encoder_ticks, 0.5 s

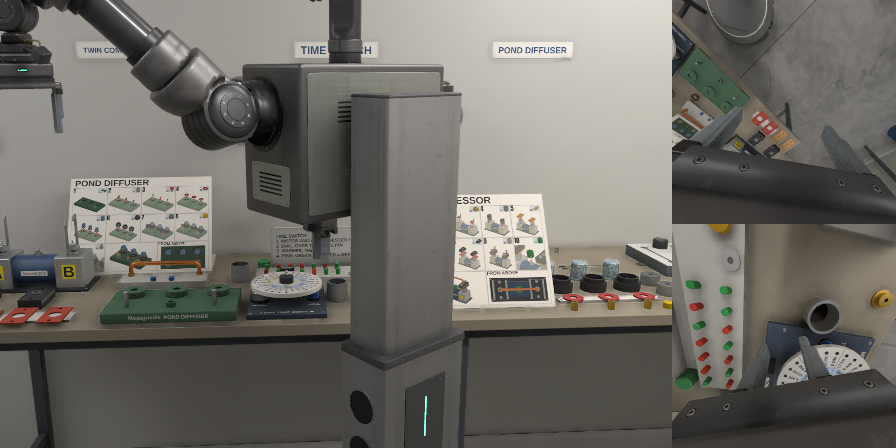R joints 88 32 -118 120 -65 -15 99, 405 -222 100, 0 0 -100, -97 24 0, 42. L joints -14 136 19 106 -74 42 127, 417 477 480, 0 0 -100, 0 100 0, 110. Torso joints 826. Base. Camera -899 822 587, 74 -63 -23, -64 -77 0
3047,2407,709,3414,1305,1872,3177,42,1885,3596,2266,3259,1211,2523,3490,110,826,0,0,2048

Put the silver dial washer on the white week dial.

3029,2577,687,3337,1358,1883,2923,42,1884,3596,2265,3258,1211,2522,3489,110,826,0,0,2048
